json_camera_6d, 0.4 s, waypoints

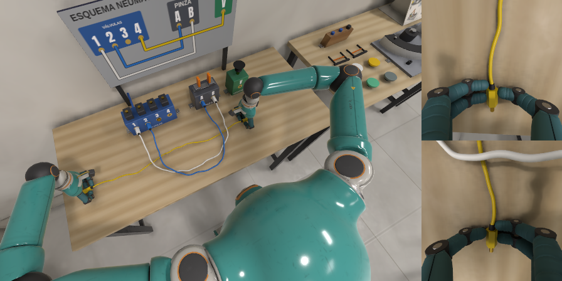R 150 -87 884, 0 41 91, -44 -82 37, 14, tips 0 -17 130, 12 13 131, -12 15 131. L -474 192 758, 1 40 91, 44 82 -37, 14, tips 0 17 130, 12 -13 130, -12 -15 131. Base. Camera 768, 0 -42 -91
{"right": {"position": [0.150, -0.087, 0.884], "rotation": [-0.898, 0.401, -0.179, -0.439, -0.818, 0.372], "gripper": 0.014, "thumb": [0.000, -0.017, 0.130], "index": [0.012, 0.013, 0.131], "middle": [-0.012, 0.015, 0.131]}, "left": {"position": [-0.474, 0.192, 0.758], "rotation": [0.896, -0.410, 0.170, 0.444, 0.817, -0.367], "gripper": 0.014, "thumb": [0.000, 0.017, 0.130], "index": [0.012, -0.013, 0.130], "middle": [-0.012, -0.015, 0.131]}, "base": [0.000, 0.000, 0.000]}

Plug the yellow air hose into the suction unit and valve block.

{"right": {"position": [0.150, -0.087, 0.885], "rotation": [-0.896, 0.406, -0.180, -0.444, -0.816, 0.371], "gripper": 0.014, "thumb": [0.000, -0.019, 0.130], "index": [0.012, 0.006, 0.131], "middle": [-0.012, 0.016, 0.130]}, "left": {"position": [-0.474, 0.192, 0.759], "rotation": [0.900, -0.402, 0.167, 0.435, 0.821, -0.369], "gripper": 0.013, "thumb": [0.000, 0.019, 0.130], "index": [0.012, -0.005, 0.131], "middle": [-0.012, -0.016, 0.130]}, "base": [0.000, 0.000, 0.000]}
